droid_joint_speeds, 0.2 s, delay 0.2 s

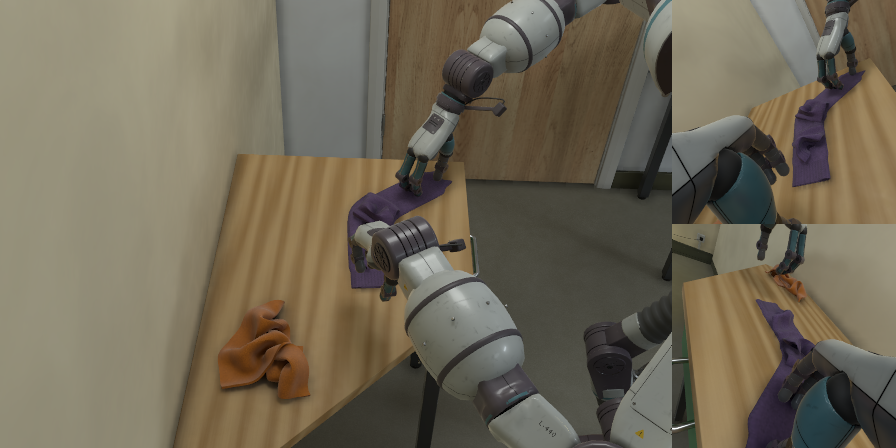R joints 35 76 -33 125 66 -40 -2, 528 -305 801, 1 2 -100, 72 69 2, 49, tips 21 23 153, 30 93 154, 6 93 154. L joints 76 47 -60 116 68 -59 -5, 635 56 881, 4 -5 -100, -44 90 -6, 55, tips 22 -20 153, 30 -96 155, 6 -96 154. Torso joints 448. Base. Camera 655 1050 2010, 4 -71 -71, -100 -6 0

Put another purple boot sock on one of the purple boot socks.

[0.00, 0.00, 0.00, 0.00, 0.00, 0.00, 0.00, 0.66, -0.001, 0.021, -0.001, 0.000, -0.020, 0.000, 0.000, -0.020, 0.000, 0.00, 0.00, 0.00, 0.00, 0.00, 0.00, 0.00, 0.53, 0.000, 0.000, 0.000, 0.000, 0.000, 0.000, 0.000, 0.000, 0.000, 0.000, 0.000, 0.000, 0.00]
